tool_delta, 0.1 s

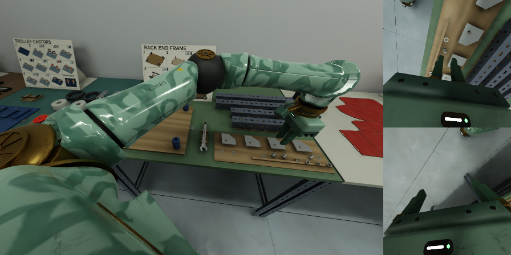R 488 242 -224, 1 100 -1, -74 1 67, 110. L 316 346 281, 0 100 0, -1 0 100, 19. Base. Head 42 46. Camera 450, 0 72 70, 100 0 0

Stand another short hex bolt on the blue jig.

R500500500500500500500 L489496531499499500500 B500500500 E499500
